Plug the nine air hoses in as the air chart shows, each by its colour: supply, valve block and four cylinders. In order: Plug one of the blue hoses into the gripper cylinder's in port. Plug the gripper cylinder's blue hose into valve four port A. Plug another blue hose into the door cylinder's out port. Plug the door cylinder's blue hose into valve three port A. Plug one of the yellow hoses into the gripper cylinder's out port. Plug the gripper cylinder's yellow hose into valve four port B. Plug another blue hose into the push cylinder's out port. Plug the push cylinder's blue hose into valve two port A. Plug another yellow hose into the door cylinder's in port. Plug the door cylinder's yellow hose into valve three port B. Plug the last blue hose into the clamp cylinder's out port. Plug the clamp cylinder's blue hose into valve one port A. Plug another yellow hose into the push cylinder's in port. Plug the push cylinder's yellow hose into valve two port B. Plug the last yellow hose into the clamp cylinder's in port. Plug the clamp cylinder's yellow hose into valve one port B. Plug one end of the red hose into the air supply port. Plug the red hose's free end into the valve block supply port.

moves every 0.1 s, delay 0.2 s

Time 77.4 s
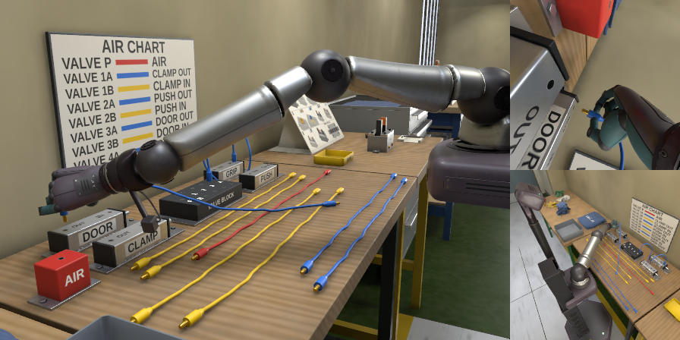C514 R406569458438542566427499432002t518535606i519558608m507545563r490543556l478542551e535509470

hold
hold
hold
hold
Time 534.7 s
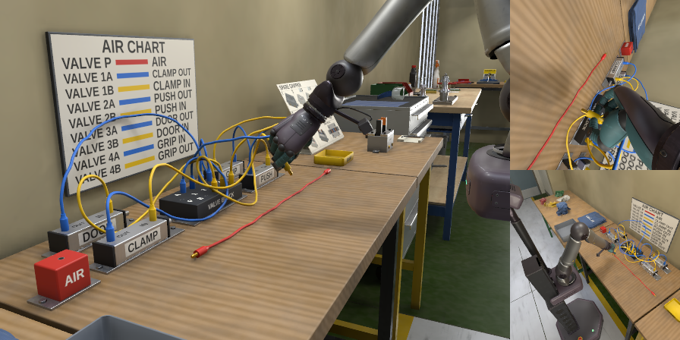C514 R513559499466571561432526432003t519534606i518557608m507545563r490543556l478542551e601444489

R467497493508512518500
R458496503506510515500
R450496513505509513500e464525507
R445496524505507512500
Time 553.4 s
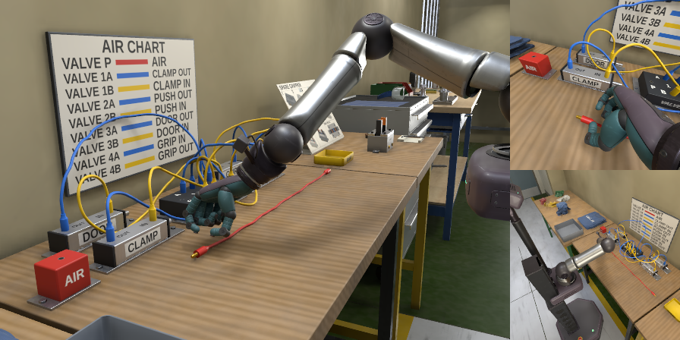C514 R475584453475587458414500550015t517526606i517568608m507543574r490540566l479539560e567490512

R501512498
R501506500
hold
hold
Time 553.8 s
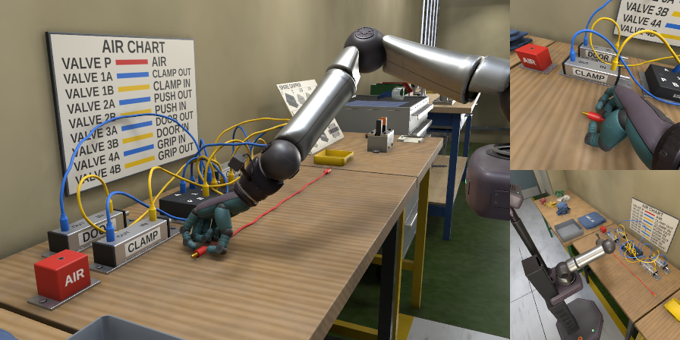C514 R474591450475587458414500552015t517526606i517568608m507543574r490540566l479539560e564497511

hold
Rm499500501
hold
Rt500505500i500495500
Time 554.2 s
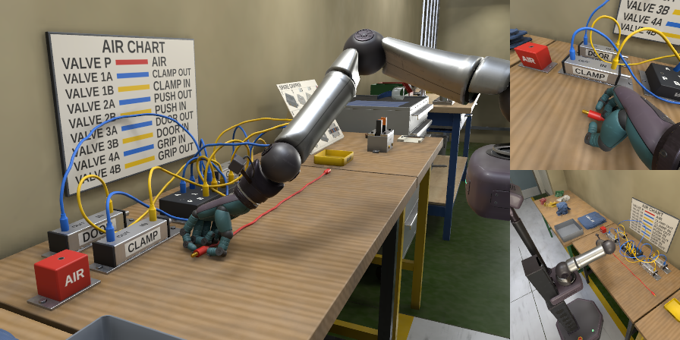C514 R474592450475587458415500552015t517526606i517568608m507543574r490540566l479539560e564498511

hold
Ri500495500
Ri501495499
Rt500501500i501494499
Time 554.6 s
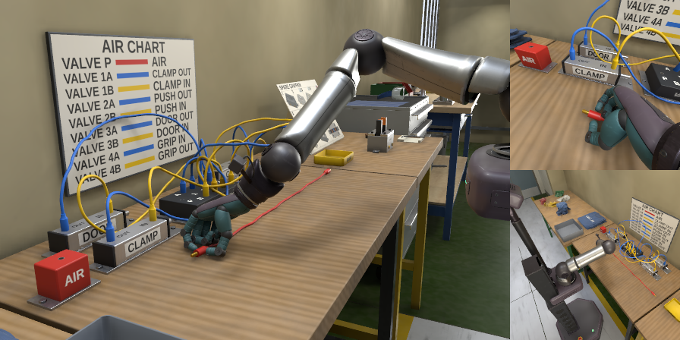C514 R474592450475587458415500552010t517529606i517565608m506543574r490540566l479539560e564498511

Rt500502500
Rt500503500i500495500
Rt501500500i499500500
Rt501505497i501495497m500500499r500500499l500500499
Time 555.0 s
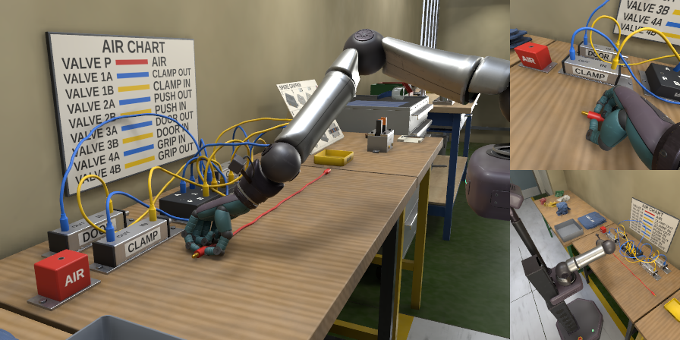C514 R474592450475587458415500552004t517532606i518559608m506543574r490540566l479539560e564498511

Rt501511494i502489493m501500497r500500497l500500497
Rt501515492i503485491l501500497
Rm500500497r500500497
Rt501512495i503488494m500500497r500500497l501501497
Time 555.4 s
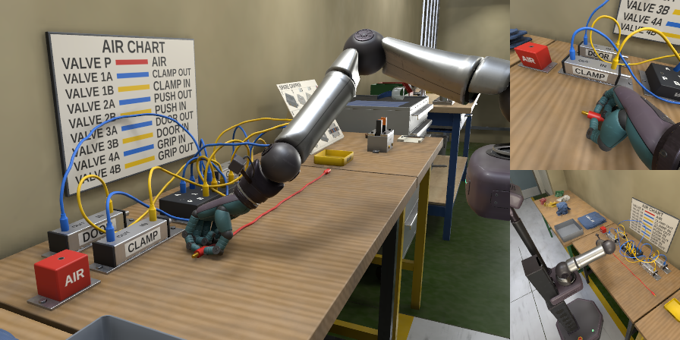C514 R474592450475587458414500552002t518533605i518558607m506543573r490540565l479539558e564498511

Rt500507497i501492496m500500497
Rm500500497r500500497l500500498
Rt502507496m500500497r500500497l500500498
R501493500m500500497l500500498
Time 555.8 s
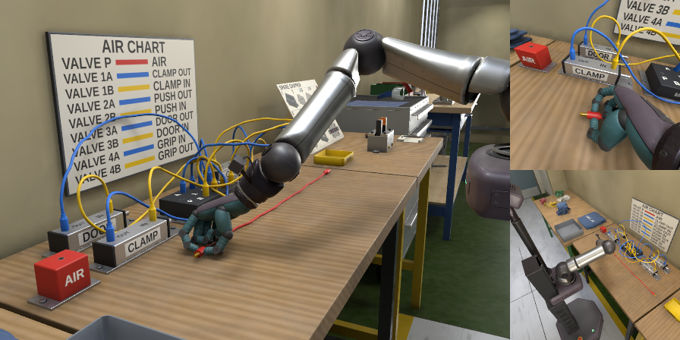C514 R474592450475587458415500552002t517534607i524557608m506543569r490540561l479540555e564498511

R501482499i501492496m500500497r500501497l500501498
R501466494502499500500
R502453485505497501500e504460483
R503446473509495501500m500501499r499501499l500501499e503455475
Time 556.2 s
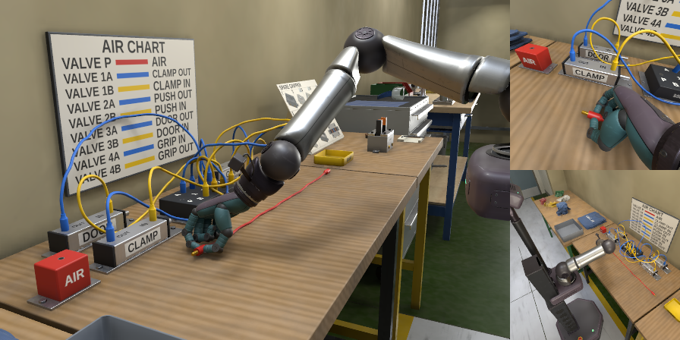C514 R474590450475587458415500552002t518534606i518558608m506543565r490540558l479540552e564496511

R504446464512492502500e501456467
R504448457515490502500e499458460
R505450454517490503500m500501499r500502499l500501500
R503450454517490503500
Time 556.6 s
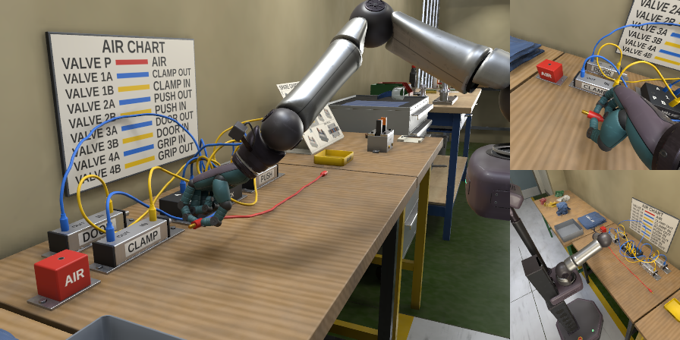C514 R475570441476591467411493545002t518534606i518558608m506544563r490542556l478541551e565477499

R502450455517490503500
R498449456517489503500
R495448457517489503500e500483465
R492448458517489503500e498488467
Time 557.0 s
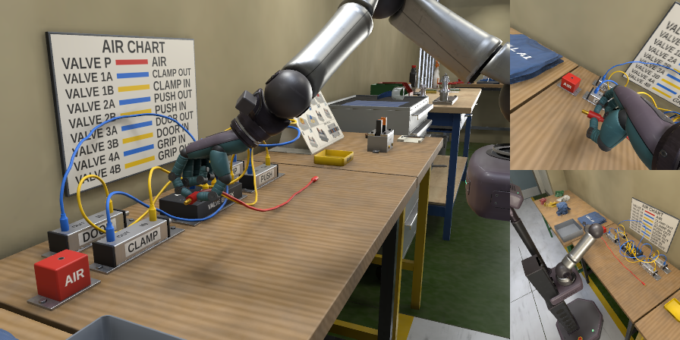C514 R475553425476596483407482531003t518534606i518558608m506545563r490543556l478542551e566466484

R490448459517489503500e497492468
R490448459517489503500e496494467
R489448460517490503500
R490447460517490504500
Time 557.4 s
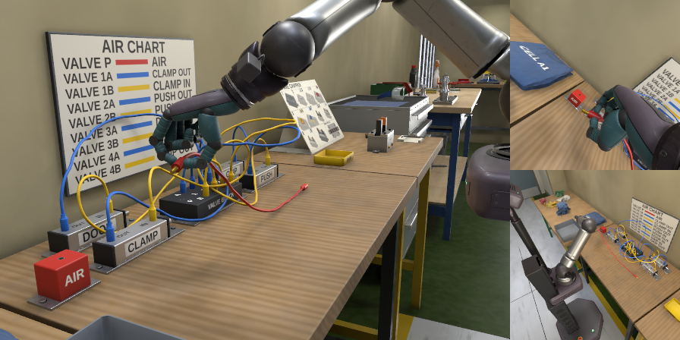C514 R472537412474597498405475516003t518534606i518558608m506545563r490543556l478542551e565462476

R490447459517490504500
R490448459517489504500
R490449460517489503500
R487458464517489503500t499506497
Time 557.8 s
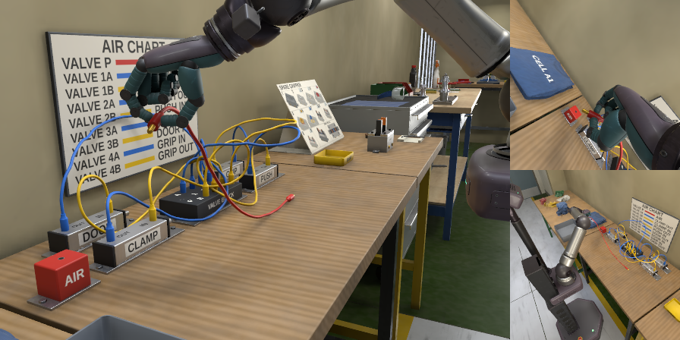C514 R468519398470594515405470498003t518534606i518558608m506545563r490543556l478542551e564461463

R482473470517490503500
R478499483517490504500t500508496i502490494
R479526500517489504500t500510495i502489493
R481547514517489504500t500511494i502487492
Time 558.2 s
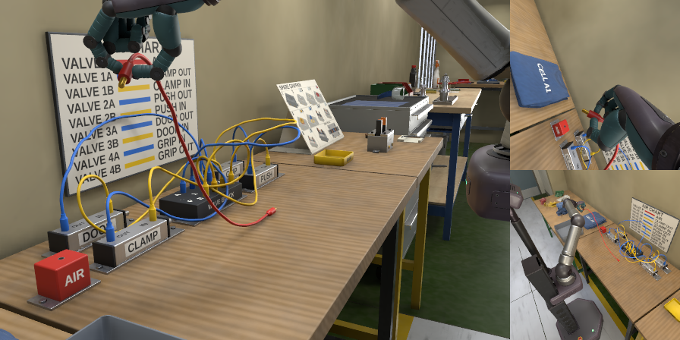C514 R462504386464589529407469479003t518534606i518558608m506545563r490543556l478542551e561464450

R483556521516489503500t500513493i503486491
R483558523516489503500t500509496i501490494
R482558523517489503500t501506497i496493496
R480555526517489504500
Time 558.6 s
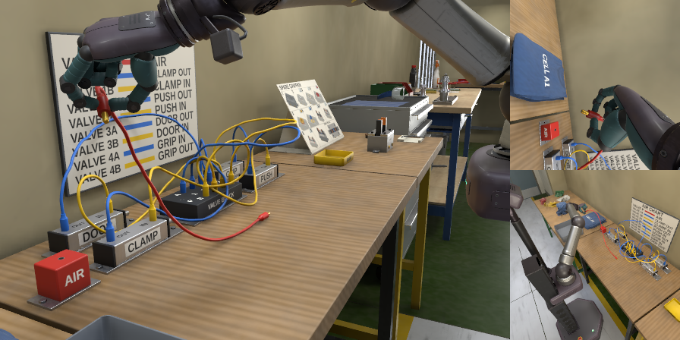C514 R454517388456579542412472461002t517534606i524557608m506545563r490543556l478542551e557470448

R478553530517489504500
R475550533516490503500e485526509
R474549534517490503500e485529509
R471547533517490503500i502492495
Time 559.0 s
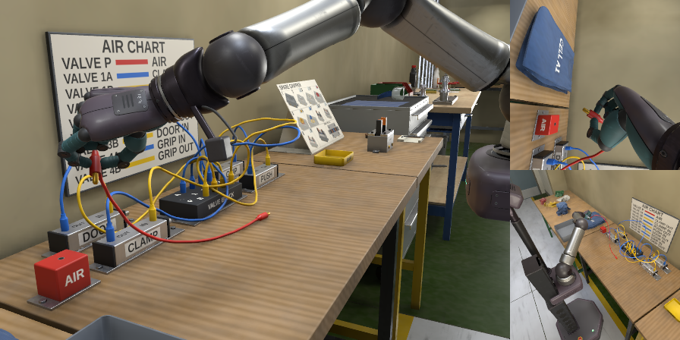C514 R446536397447568551419479445003t517534606i518558608m506545563r490543556l478542551e553476451

R468545531517489503500t501508496i502490494
R466542527516489503500t501510495i502489493
R465537523514490503500t501511494i502487492
R470530517512492503500t501513493i503486491
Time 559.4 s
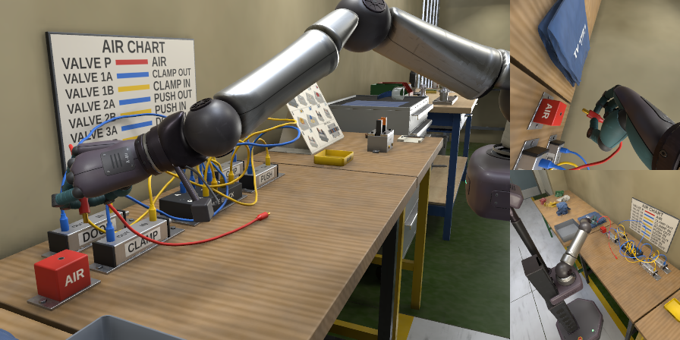C514 R435553409439555557428489432003t517534606i519558608m506545563r490543556l478542551e547487453

R476521512509494502500t502515492i502485489
R485512507506496502500i499484489
Ri502484489
R499500502t502511494i502488492
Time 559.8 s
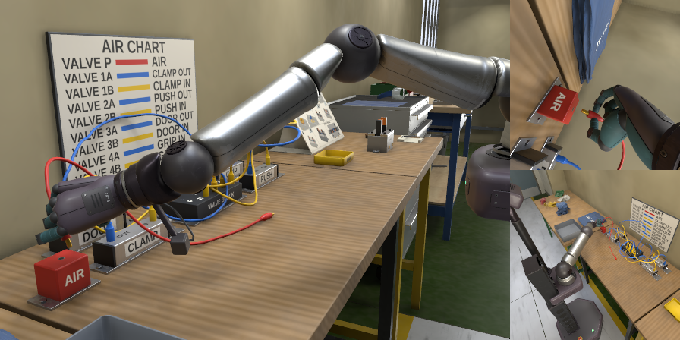C514 R423565416431544558435499424002t517534606i520557608m506545563r490543556l478542551e544500451

Rt501506497i501492495m500500499l500500499
hold
hold
Rm500500501l501500501
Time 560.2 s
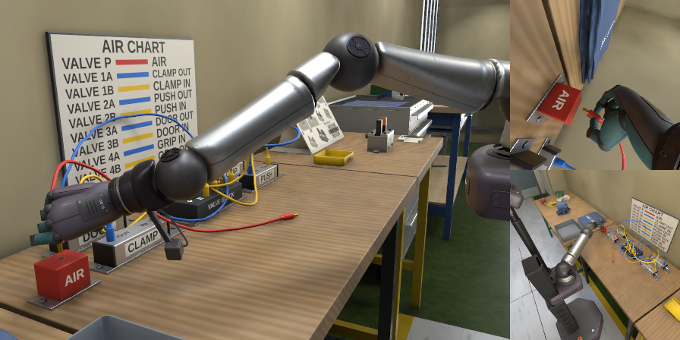C514 R421566417430542558437500423003t518534606i518557608m506545562r490543556l478542551e543502450

hold
R502499501502500501500
R501501501505500502500
R501502500508500503500
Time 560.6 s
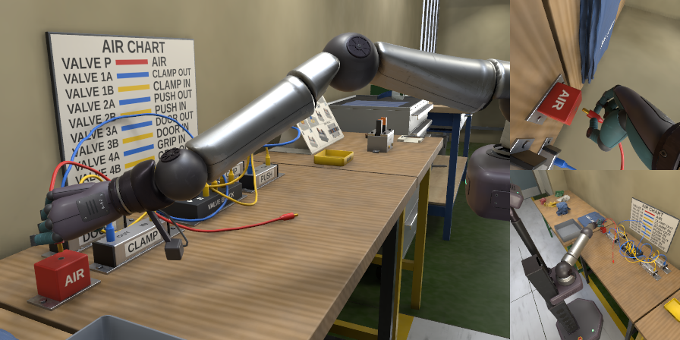C514 R421566417430542558437500423003t518534606i519557608m506545563r490544556l478542551e543502450

R501503499511500505500
R501502499511500505500
R501502501509500504500
R501501501506500503500
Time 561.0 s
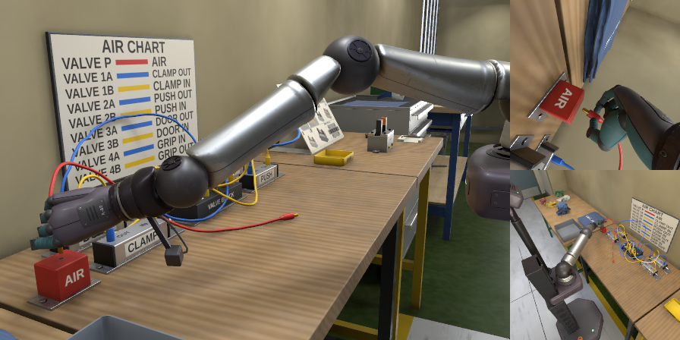C514 R421567417429535561437505423003t518534606i519557608m506545563r490544556l478542551e543504448

hold
hold
hold
hold
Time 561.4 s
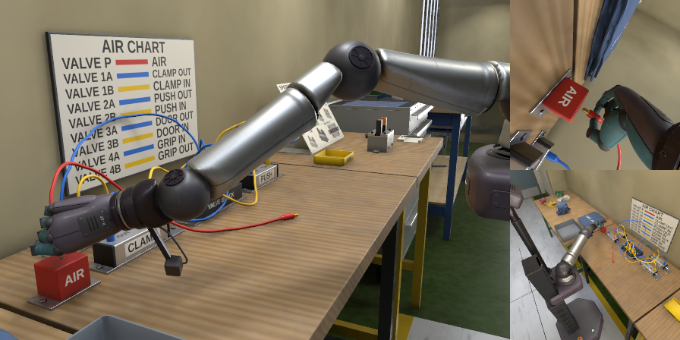C514 R421568417427526563436509423003t518534606i519558608m506545563r490544556l478542551e543506445

hold
R502498501
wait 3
R502499501
R501501501
R501503501500500501500
R501504501
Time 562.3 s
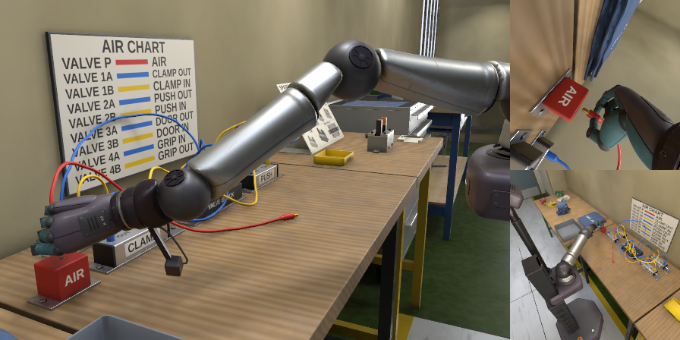C514 R421567417427526564436509423003t518534606i519558608m506545563r490544556l478542551e543505445

R501503500
R502502501
R502502500
R502502501t499506497
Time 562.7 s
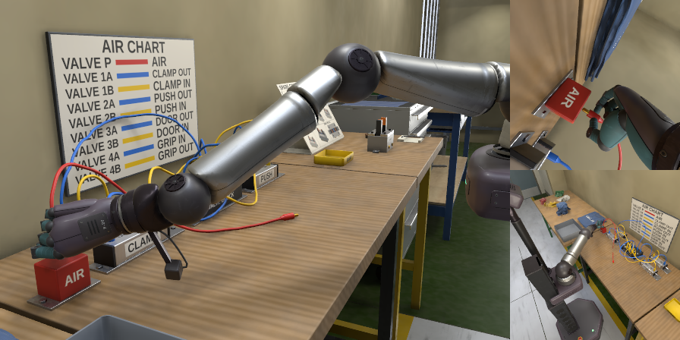C514 R421569417427526564436509423003t518534606i519558608m506545563r490544556l478542551e543507445

R501502501
R502502500
R503502500
R504502499t500508496i502490494
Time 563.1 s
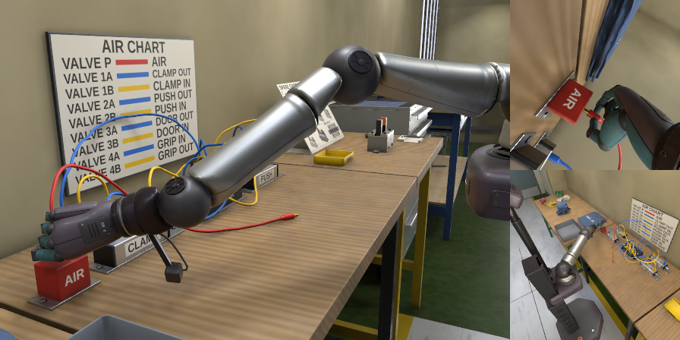C514 R421570417427526564436508423003t518534606i519558608m506545563r490544556l478542551e543507445

R503503499t500510495i502488492
R503504499t501511494i503487491
R503506500t501513493i503485490e499508503
R502498500t502514492i504484489e500501501
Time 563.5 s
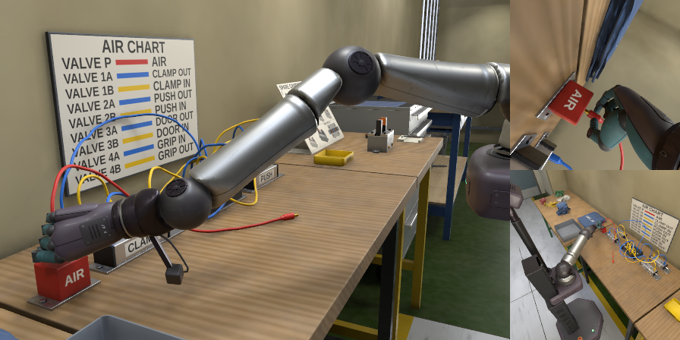C514 R421570417427525564436508423003t517534606i518558608m506545563r490544556l478542551e543508445

Re500500500
hold
R502498501
hold
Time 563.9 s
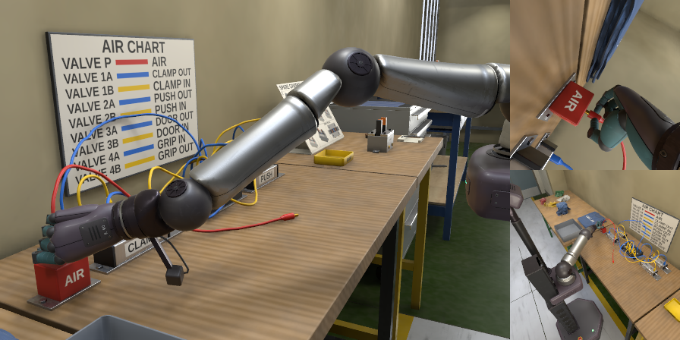C514 R421570417427526564436508423003t517534606i518558608m506545563r490544556l478542551e543508445

hold
Rt501512494i503486491
Rt501511495i503487492
R503501501t502517491i504482487r500499500
